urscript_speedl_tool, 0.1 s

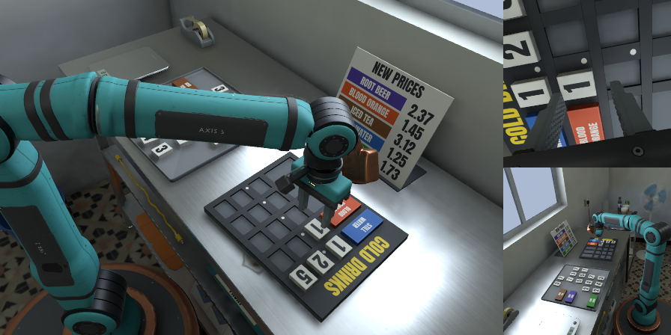R 128 665 536, 0 100 0, -70 0 71, 50. Camera 730, 0 70 71, 100 0 0

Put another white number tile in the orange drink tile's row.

speedl(in_tool([-0.026, 0.263, -0.012, 0.01, 0.00, -0.80]), a=5)
rq_move(140)
